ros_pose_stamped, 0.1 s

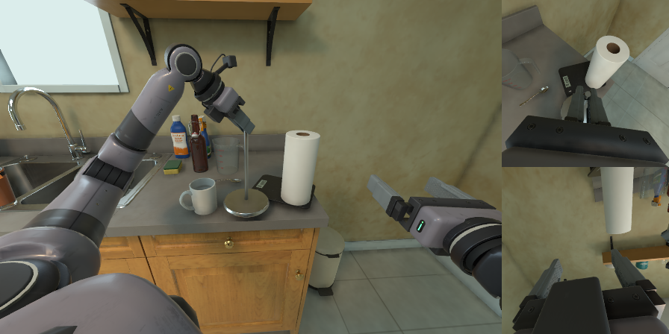R 531 46 1127, 79 61 0, -61 79 1, 94. L 495 401 1186, 70 -15 -70, -20 -98 1, 12. Camera 128 61 1303, 68 60 -43, 66 -75 0
right_pose: {position: {x: 0.5310, y: 0.0457, z: 1.1272}, orientation: {x: -0.223, y: 0.671, z: 0.232, w: 0.668}}
right_gripper: {position: 0.0940}
left_pose: {position: {x: 0.4946, y: 0.4009, z: 1.1860}, orientation: {x: 0.917, y: -0.091, z: 0.385, w: 0.042}}
left_gripper: {position: 0.0116}

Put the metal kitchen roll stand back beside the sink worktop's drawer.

right_pose: {position: {x: 0.5307, y: 0.0455, z: 1.1271}, orientation: {x: -0.223, y: 0.671, z: 0.232, w: 0.669}}
left_pose: {position: {x: 0.5127, y: 0.4422, z: 1.1889}, orientation: {x: 0.915, y: -0.090, z: 0.390, w: 0.041}}
left_gripper: {position: 0.0000}
